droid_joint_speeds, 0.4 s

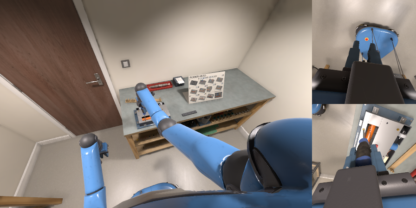R joints -13 44 55 0 -98 -104, 664 -81 1060, 0 -1 -100, 89 46 0, 30. L joints 3 -2 114 0 -112 -3, 415 235 1005, 0 0 -100, 0 -100 0, 22. Torso joints 844. Base. Head -16 49. Camera 105 -22 1766, 63 -18 -76, -28 -96 0

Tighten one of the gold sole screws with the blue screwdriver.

[0.00, 0.01, -0.08, -0.01, 0.06, 1.09, 1.00, 0.00, 0.00, -0.01, 0.00, 0.00, 0.00, 0.77, 0.000, 0.000, 0.000, 0.000, 0.00, 0.00]
